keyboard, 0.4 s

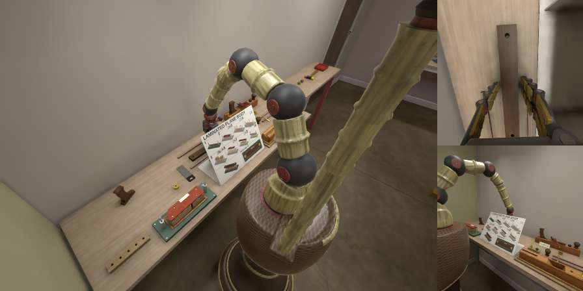R -34 890 946, 0 100 1, 71 1 -70, 54. Base. Camera 914, 1 69 72, 100 -2 0

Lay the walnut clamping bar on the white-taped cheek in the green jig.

> x23
